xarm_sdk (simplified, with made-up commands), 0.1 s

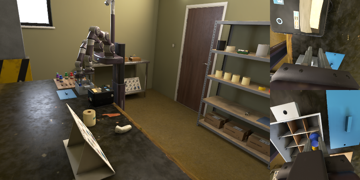R 394 146 978, -1 0 -100, 100 -1 -1, 25. L 358 396 1081, 0 0 -100, 100 -1 0, 22. Base. Camera 833 2115 1622, -48 -81 -33, -87 49 5
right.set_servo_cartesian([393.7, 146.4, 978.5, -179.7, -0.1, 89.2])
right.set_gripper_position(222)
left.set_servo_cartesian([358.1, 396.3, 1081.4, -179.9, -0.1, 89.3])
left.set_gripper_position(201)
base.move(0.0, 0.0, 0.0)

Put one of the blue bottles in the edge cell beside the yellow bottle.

right.set_servo_cartesian([393.7, 146.5, 968.4, -179.9, -0.3, 89.3])
right.set_gripper_position(0)
left.set_servo_cartesian([358.0, 396.2, 1081.4, -179.8, -0.2, 89.3])
